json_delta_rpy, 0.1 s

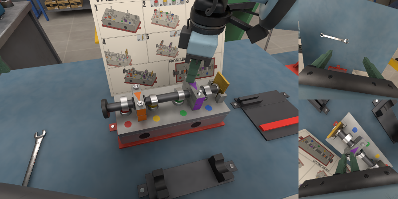R 503 -59 984, 1 0 -100, -98 18 -1, 12. L 362 336 1038, -1 1 -100, 94 35 -1, 96. Base. Head 8 51. Camera 212 11 1231, 62 8 -78, 13 -99 0

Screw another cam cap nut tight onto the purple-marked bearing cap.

{"right": {"rotation": {"roll": 0.1, "pitch": 0.0, "yaw": -12.0}, "grip": 0.00}}
